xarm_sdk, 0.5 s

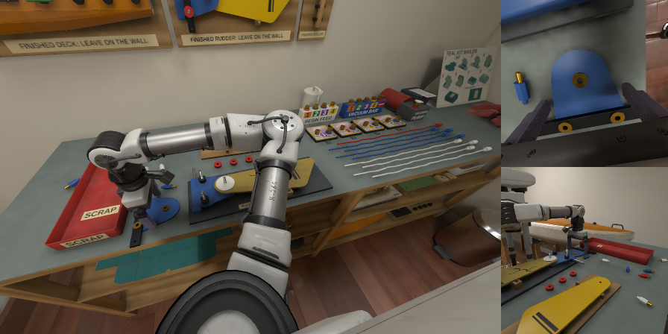R 597 176 22, 0 0 -100, -100 1 0, 110. Base. Camera 248 -23 474, 68 -20 -71, -29 -96 0
arm.set_servo_cartesian([596.6, 175.9, 22.2, 180.0, 0.0, -90.5])
arm.set_gripper_position(850)
base.move(0.0, 0.0, 0.0)

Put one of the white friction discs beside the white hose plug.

arm.set_servo_cartesian([597.9, 144.3, 109.0, 180.1, 0.0, -90.5])
arm.set_gripper_position(616)
